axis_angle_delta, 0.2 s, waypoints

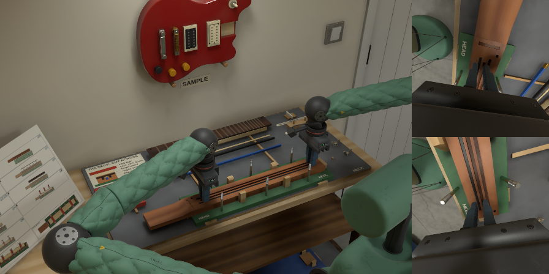R 622 -208 72, 0 0 -100, 100 0 0, 13. L 622 202 73, 0 0 -100, 100 0 0, 13. Base. Camera -478 721 1150, 74 -35 -57, -44 -90 -1

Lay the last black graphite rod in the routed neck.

right position: 2.7 0.3 0.0; rotation: -0.31 0.83 -0.46 0.1; gripper: 4.0
left position: 2.6 0.2 0.0; gripper: 4.0
base: 0.0 0.0 0.0
